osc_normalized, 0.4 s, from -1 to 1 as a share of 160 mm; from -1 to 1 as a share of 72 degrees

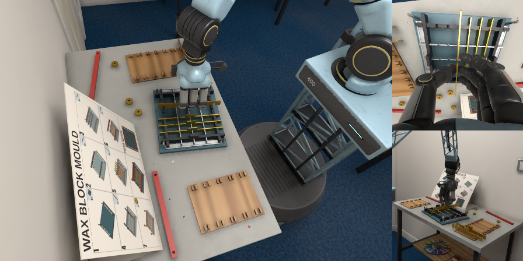R 533 -211 899, 1 5 -100, 31 95 5, 0, tips 0 -13 177, 30 14 178, 0 8 177, -30 14 178. Camera 836 243 1610, -32 -40 -86, -88 46 11

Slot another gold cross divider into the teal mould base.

[0.003, 0.014, -0.090, 0.000, -0.005, 0.002, 1.00, 0.000, 0.000, 0.000, 0.000, 0.000, 0.000, 0.000, 0.000, 0.000, 0.000, 0.000, 0.000]
